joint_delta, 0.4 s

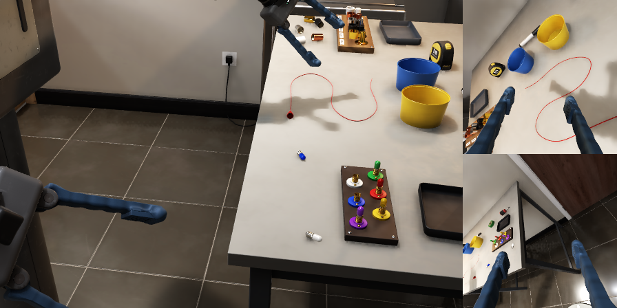R joints -21 58 36 141 95 -77 -113, 447 -346 161, 74 36 -57, 0 -85 -53, 113. L joints 61 76 -61 121 67 -88 -148, 584 456 135, 69 27 -67, -38 -65 -65, 90. Camera 624 -707 547, -18 83 -53, 98 22 1

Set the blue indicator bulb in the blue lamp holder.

R674475226456447613622430 L500500500500500500500500
